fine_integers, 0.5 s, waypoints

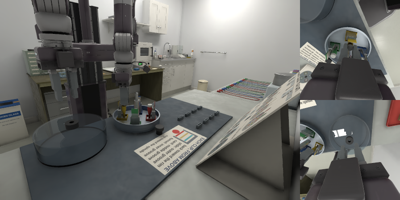R 385 -273 1001, 0 0 -100, 0 -100 0, 28. L 352 -54 920, 0 0 -100, -70 71 0, 17. Base. Camera 815 -388 1129, -65 68 -34, 71 70 3
38492,-27302,100119,31403,-56,-68,2824,35151,-5399,92023,11874,-29045,11,1726,0,0,0

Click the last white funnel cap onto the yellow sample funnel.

38452,-27283,100134,31397,-56,-67,2824,35075,-5442,91260,11866,-29052,2,1025,-9,22,1
